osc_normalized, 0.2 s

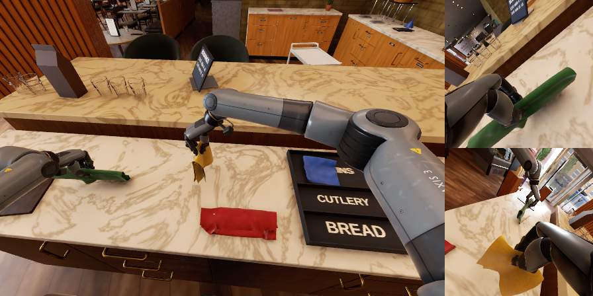R 566 140 169, -1 1 -100, -15 99 1, 0, tips 17 36 124, 24 51 125, 6 53 125, -13 48 121. L 482 550 102, 3 1 -100, -100 -1 -3, 0, tips 17 -36 123, 24 -52 125, 6 -51 123, -13 -51 121. Base. Head 6 46. Camera 131 8 644, 69 7 -72, 10 -100 0

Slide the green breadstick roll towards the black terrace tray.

[0.000, 0.000, 0.000, 0.000, 0.000, 0.000, 1.00, 0.000, 0.000, 0.000, 0.000, 0.000, 0.000, 0.000, 0.000, 0.000, 0.000, 0.000, 0.000, -0.036, 0.004, 0.024, 0.000, 0.000, 0.000, 1.00, 0.000, 0.000, 0.000, 0.000, 0.000, 0.000, 0.000, 0.000, 0.000, 0.000, 0.000, 0.000, 0.000, 0.000, 0.000, 0.000, 0.000]
